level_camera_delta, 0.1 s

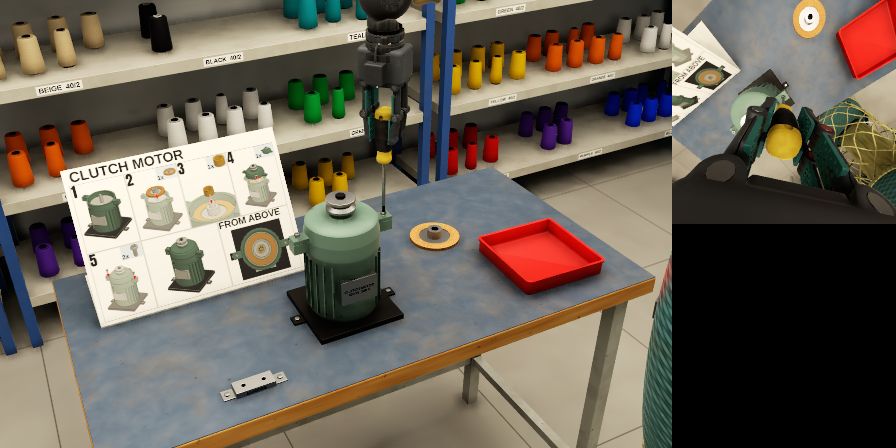R 69 528 1194, 0 100 0, 89 0 -45, 31. Base. Camera 882, -2 52 86, 100 3 0

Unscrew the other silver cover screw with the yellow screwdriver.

R498502501500447500469 B500500500
